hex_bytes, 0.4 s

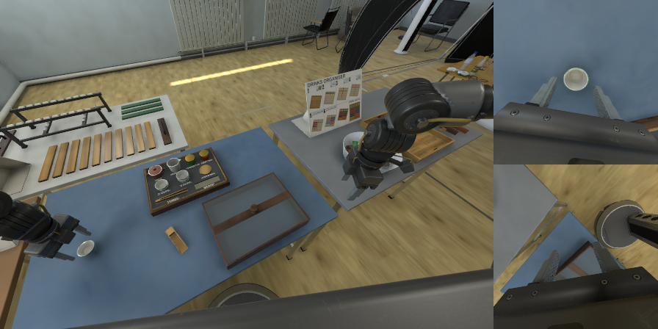R 319 471 310, 0 100 0, -11 0 -99, 64. L -564 626 180, 0 100 0, 10 0 99, 68. Base. Camera 693, 0 76 65, 100 0 0

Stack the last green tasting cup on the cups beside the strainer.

8008008008008008006AC8047FD82D800800800610800800800
